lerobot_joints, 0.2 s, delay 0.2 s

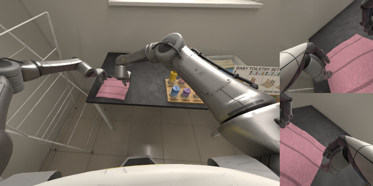R joints 92 8 -113 54 -111 52 -85, 721 69 73, 2 -1 -100, 98 -20 2, 25, tips 15 30 134, 25 71 135, 7 72 135, -11 72 131. L joints 72 51 -95 65 -104 26 -147, 760 253 73, 2 -1 -100, -98 20 -3, 25, tips 15 -30 134, 25 -71 135, 6 -71 136, -11 -72 132. Torso joints 799. Base. Head -4 52. Camera 133 -2 690, 61 -4 -79, -7 -100 0
{"right_j1.pos": 91.7, "right_j2.pos": 8.5, "right_j3.pos": -112.9, "right_j4.pos": 53.6, "right_j5.pos": -111.1, "right_j6.pos": 51.7, "right_j7.pos": -85.0, "right_grip.pos": 25, "right_thumb_x.pos": 15.1, "right_thumb_y.pos": 29.7, "right_thumb_z.pos": 133.9, "right_index_x.pos": 24.8, "right_index_y.pos": 70.9, "right_index_z.pos": 135.4, "right_middle_x.pos": 6.9, "right_middle_y.pos": 71.7, "right_middle_z.pos": 135.0, "right_ring_x.pos": -11.4, "right_ring_y.pos": 71.9, "right_ring_z.pos": 131.3, "left_j1.pos": 71.8, "left_j2.pos": 50.7, "left_j3.pos": -94.8, "left_j4.pos": 65.1, "left_j5.pos": -104.3, "left_j6.pos": 25.5, "left_j7.pos": -147.2, "left_grip.pos": 24, "left_thumb_x.pos": 15.2, "left_thumb_y.pos": -30.2, "left_thumb_z.pos": 134.3, "left_index_x.pos": 24.7, "left_index_y.pos": -71.2, "left_index_z.pos": 135.4, "left_middle_x.pos": 6.1, "left_middle_y.pos": -71.1, "left_middle_z.pos": 135.6, "left_ring_x.pos": -11.1, "left_ring_y.pos": -71.8, "left_ring_z.pos": 131.5, "t1.pos": 799.1, "forward.pos": 0.0, "left.pos": 0.0, "turn_left.pos": 0.0, "pan.pos": -4.0, "tilt.pos": 52.0}

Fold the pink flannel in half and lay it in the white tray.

{"right_j1.pos": 87.6, "right_j2.pos": 3.1, "right_j3.pos": -113.3, "right_j4.pos": 44.9, "right_j5.pos": -112.3, "right_j6.pos": 50.3, "right_j7.pos": -86.3, "right_grip.pos": 24, "right_thumb_x.pos": 15.3, "right_thumb_y.pos": 29.6, "right_thumb_z.pos": 133.9, "right_index_x.pos": 24.8, "right_index_y.pos": 70.4, "right_index_z.pos": 135.3, "right_middle_x.pos": 6.8, "right_middle_y.pos": 70.8, "right_middle_z.pos": 134.7, "right_ring_x.pos": -11.4, "right_ring_y.pos": 71.2, "right_ring_z.pos": 131.3, "left_j1.pos": 67.3, "left_j2.pos": 48.8, "left_j3.pos": -93.9, "left_j4.pos": 58.9, "left_j5.pos": -99.0, "left_j6.pos": 21.3, "left_j7.pos": -156.1, "left_grip.pos": 24, "left_thumb_x.pos": 15.3, "left_thumb_y.pos": -30.1, "left_thumb_z.pos": 134.3, "left_index_x.pos": 24.7, "left_index_y.pos": -70.4, "left_index_z.pos": 135.4, "left_middle_x.pos": 6.1, "left_middle_y.pos": -71.1, "left_middle_z.pos": 135.6, "left_ring_x.pos": -11.1, "left_ring_y.pos": -71.0, "left_ring_z.pos": 131.4, "t1.pos": 799.1, "forward.pos": -0.1, "left.pos": 0.1, "turn_left.pos": 0.0, "pan.pos": -3.9, "tilt.pos": 52.0}
